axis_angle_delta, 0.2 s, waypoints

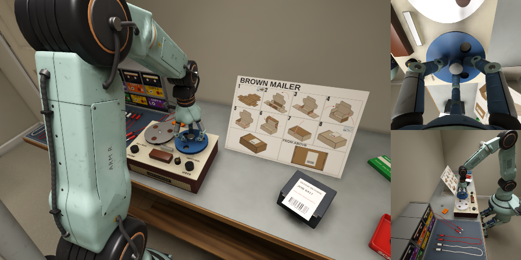R 394 0 946, -1 0 -100, 76 -64 -1, 35, tips 0 -26 147, 23 13 147, -22 13 147. Base. Camera -108 -242 1454, 69 31 -65, 33 -94 -8

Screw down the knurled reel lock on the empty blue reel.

position: 0.0 0.0 0.0; rotation: 0.02 -0.01 1.00 26.8; gripper: 3.6; thumb: 0.0 0.0 0.0; index: 0.0 0.0 0.0; middle: 0.0 0.0 0.0
base: 0.0 0.0 0.0
